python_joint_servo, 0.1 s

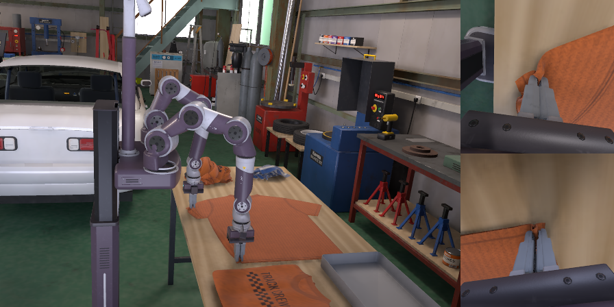R joints 23 48 43 88 -4 1 -109, 355 -315 834, 1 -1 -100, -100 -1 -1, 7. L joints 2 22 84 85 0 -11 -92, 248 195 834, 1 0 -100, 100 1 1, 4. Torso joints 836. Base. Camera -61 -1728 1654, 23 93 -27, 97 -22 7
right.servo_j([0.403, 0.842, 0.746, 1.530, -0.074, 0.009, -1.908])
right.gripper.move(0.007)
left.servo_j([0.032, 0.377, 1.473, 1.479, 0.006, -0.196, -1.598])
left.gripper.move(0.004)
torso.move(0.836)
base.move(0.000, 0.000, 0.000)

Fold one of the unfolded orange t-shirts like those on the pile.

right.servo_j([0.401, 0.822, 0.786, 1.495, -0.114, 0.031, -1.867])
right.gripper.move(0.008)
left.servo_j([0.031, 0.368, 1.472, 1.487, 0.013, -0.193, -1.603])
left.gripper.move(0.002)
